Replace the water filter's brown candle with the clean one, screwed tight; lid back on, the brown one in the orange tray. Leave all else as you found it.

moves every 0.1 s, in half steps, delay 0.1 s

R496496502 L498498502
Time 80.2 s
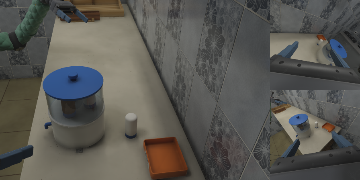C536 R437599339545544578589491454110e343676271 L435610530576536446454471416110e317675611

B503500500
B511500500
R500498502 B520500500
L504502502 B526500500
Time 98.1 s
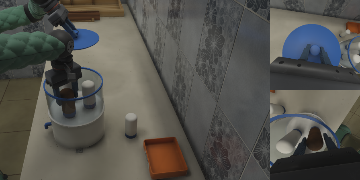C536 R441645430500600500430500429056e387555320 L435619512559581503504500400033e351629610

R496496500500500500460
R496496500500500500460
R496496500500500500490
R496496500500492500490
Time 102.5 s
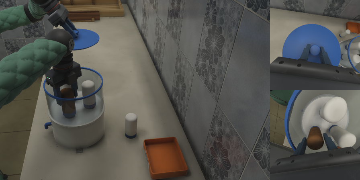C536 R441644430500600500571500571056e398582311 L435619512559581503504501400033e351629610

R498498502500616500500e502482514
R498496502500614498500
R498498500500614500500e498474516
R496498500500616500500e500480516
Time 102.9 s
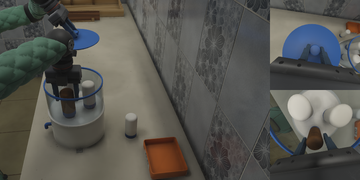C536 R440644430500600500600500495056e396577312 L435619512559581503504501400033e351629610

R498498500500616500500
R498496502500614500500e498472520
R498496502498614500500e500474520
R498498500498614500500
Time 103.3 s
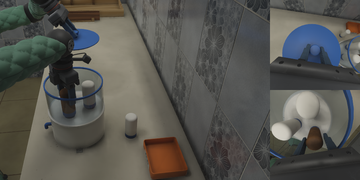C536 R440644430499600500562501422056e393571314 L435619512559581503504501400033e351629610

R498496500500614498500e496468520
R496496500500614498500
R496498502500616500500e495468526
R498498502500614500500
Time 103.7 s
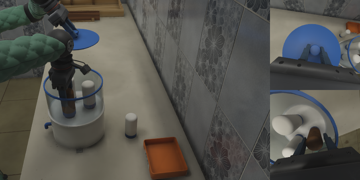C536 R440644430500600500484500401056e391563316 L435619512559581503504501400033e351629611

R498498502500608500500e495468528
R498494500500568500500
hold
hold
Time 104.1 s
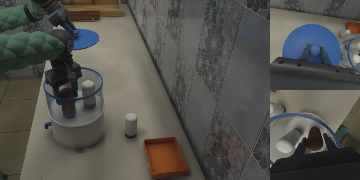C536 R440644430500600500430500429056e387556319 L435619512559581503504500400033e351629610

R498498500500500500460
R498498500500500500460
R498498502500500500460
R498498502498500500460
R496496500498500500490
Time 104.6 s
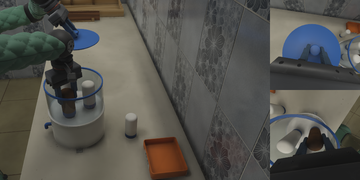C536 R441644430500600500430500429047e387556319 L435619512559581503504500400033e351629610

R496496500500498500490
R496496500498492500490
R496496500498454500500e520522502
R496496500500412500500
